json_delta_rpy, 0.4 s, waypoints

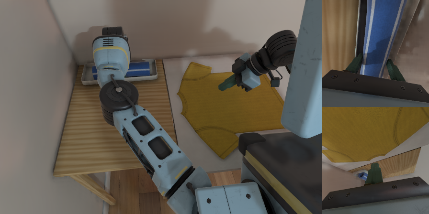R 480 96 143, 18 50 -85, -96 26 -6, 0. L 732 466 40, 28 0 -96, 96 -1 28, 67. Base. Camera 68 358 612, 59 -6 -80, -10 -99 0

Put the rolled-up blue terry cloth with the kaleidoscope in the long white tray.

{"right": {"position": {"x": 0.0, "y": -0.1, "z": 0.0}, "rotation": {"roll": 0.1, "pitch": 0.2, "yaw": -0.1}}, "left": {"position": {"x": -9.0, "y": -0.1, "z": 34.0}, "rotation": {"roll": 0.1, "pitch": 0.0, "yaw": 0.0}}}
